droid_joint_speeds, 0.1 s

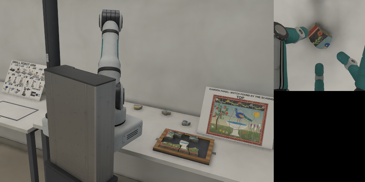R joints -41 32 119 -1 29 91, 398 294 70, 0 -1 -100, 66 -75 1, 68, tips 0 -42 147, 113 -37 129, 25 34 147, -25 34 146, -112 -36 130. Torso joints 715. Base. Camera -648 -639 746, 77 55 -33, 59 -80 5

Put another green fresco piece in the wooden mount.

[0.00, 0.00, 0.00, 0.00, 0.00, 0.00, 0.57, 0.000, 0.000, 0.000, 0.000, 0.000, 0.000, 0.000, 0.000, 0.000, 0.000, 0.000, 0.000, 0.000, 0.000, 0.000, 0.000, 0.000, 0.000, 0.00]
